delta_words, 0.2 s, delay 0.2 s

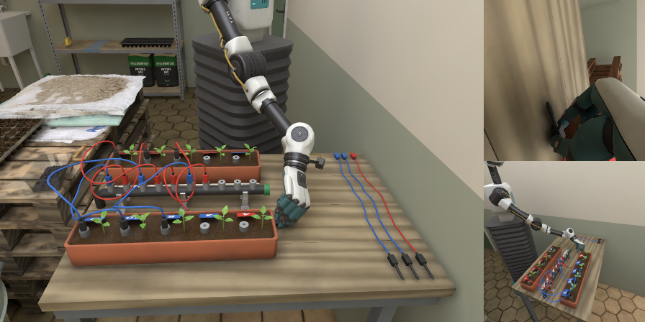R 104 571 617, -55 80 -23, 39 0 -92, 1, tips 15 35 124, 16 58 125, 7 44 68, -10 40 60, -21 40 54. Base. Camera 586, 1 53 85, 100 -1 0

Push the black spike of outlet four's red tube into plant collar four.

R right 25 away 16 tipaway 2 cw 7 tipright 6 close 1t502507498i501493498m500500496r500502497l500501498 B500500500
